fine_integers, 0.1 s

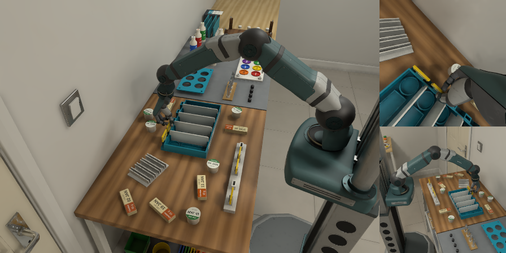R 645 73 62, -49 -14 -86, 83 21 -51, 0, tips 17 45 122, 18 59 108, 6 44 74. Base. Camera 107 856 866, 37 -66 -65, -87 -49 -1
64524,7302,6159,-16957,-21785,6133,0,1741,4539,12199,1832,5949,10838,626,4360,7442,0,0,0

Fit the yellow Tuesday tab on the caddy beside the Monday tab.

64505,7330,6165,-16964,-21786,6151,0,2341,3539,12499,1832,5849,10838,621,4359,7498,-13,0,2
